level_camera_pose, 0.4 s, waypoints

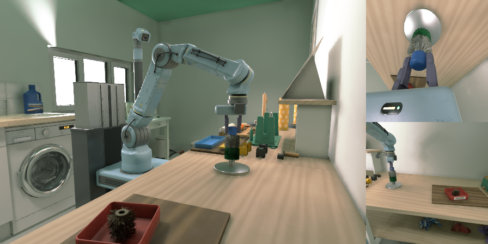R 193 121 784, 0 100 0, 100 0 -6, 31. Camera 1091, 0 12 99, 100 0 0
R548530446500600500600500494031

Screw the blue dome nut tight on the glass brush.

R547531443500600500559500419001
